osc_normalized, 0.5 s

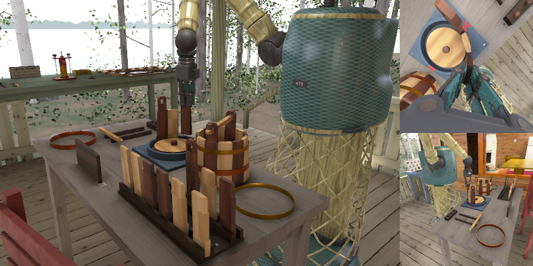R 529 -298 981, -2 -1 -100, -92 -39 3, 11. Base. Camera 1326 687 1271, -63 -71 -32, -75 66 1

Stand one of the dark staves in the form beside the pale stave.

[0.007, -0.033, -0.037, 0.007, 0.000, 0.022, 1.00, 0.000, 0.000, 0.000]
